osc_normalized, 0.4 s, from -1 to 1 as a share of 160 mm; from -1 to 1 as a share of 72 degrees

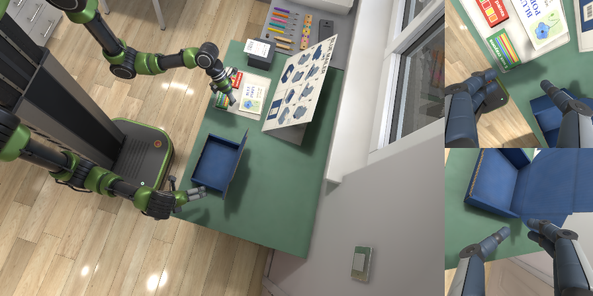R 555 -160 913, 58 49 -65, 64 23 73, 27, tips 0 -23 146, 12 21 147, -12 22 146. L 528 263 899, 9 4 -100, 85 -52 5, 72, tips 0 45 146, 12 -44 146, -12 -44 147. Base. Camera 646 -285 1995, -5 28 -96, 96 29 3

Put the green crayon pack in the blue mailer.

[0.060, -0.149, 0.049, 0.394, 0.230, -0.322, 0.56, 0.000, 0.000, 0.000, 0.000, 0.000, 0.000, 0.000, 0.000, 0.000, -0.045, 0.283, -0.167, -0.034, 0.037, 0.278, -0.14, 0.000, 0.000, 0.000, 0.000, 0.000, 0.000, 0.000, 0.000, 0.000, 0.000, 0.000, 0.000]
